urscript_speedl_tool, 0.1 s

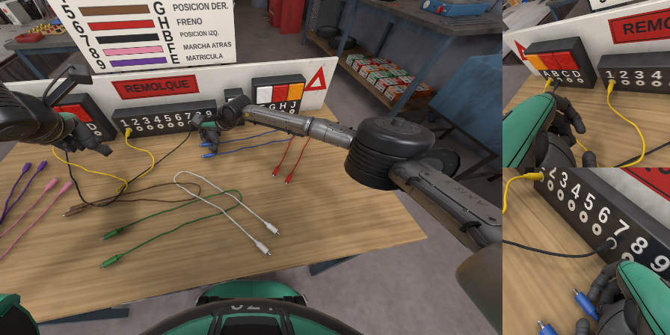R -153 455 445, -20 97 -16, -63 0 78, 13, tips 17 27 106, 17 67 107, 6 43 74, -10 40 66, -21 39 60. L -354 313 305, 16 97 19, 77 0 -64, 13, tips 17 -27 106, 17 -67 108, 6 -44 74, -10 -40 66, -21 -39 59. Base. Head 0 46. Camera 452, 0 79 61, 100 0 0

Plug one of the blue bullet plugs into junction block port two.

speedl(in_tool([0.006, -0.008, 0.002, 0.00, 0.00, 0.00]), a=5) # right
rq_move(230) # right
set_thumb([0.000, 0.024, 0.000]) # right
set_index([0.000, -0.025, 0.000]) # right
set_middle([0.000, 0.000, 0.000]) # right
set_ring([0.000, 0.000, 0.000]) # right
set_little([0.000, 0.000, 0.000]) # right
speedl(in_tool([0.000, 0.000, 0.000, 0.00, 0.00, 0.00]), a=5) # left
rq_move(221) # left
set_thumb([0.000, 0.000, 0.000]) # left
set_index([0.000, 0.000, 0.000]) # left
set_middle([0.000, 0.000, 0.000]) # left
set_ring([0.000, 0.000, 0.000]) # left
set_little([0.000, 0.000, 0.000]) # left
set_base([0.000, 0.000, 0.00])
set_head([0.00, 0.00])
